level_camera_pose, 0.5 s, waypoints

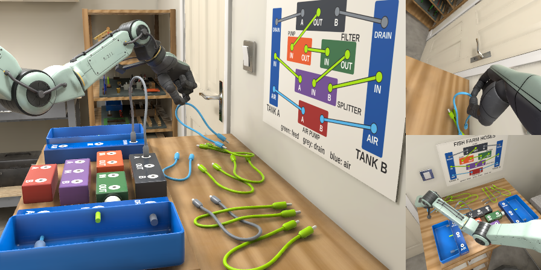R -51 243 1292, 45 88 -16, 38 -3 93, 0, tips 22 46 129, 25 63 131, 8 54 76, -13 52 67. Base. Camera 371, 0 25 97, 100 0 0
R487561573545588484538497593000t500500500i500500500m500500500r500500500 B500500500

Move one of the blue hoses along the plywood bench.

R484583582546588485537496593001t504524483i506477482m500499501 B500500499
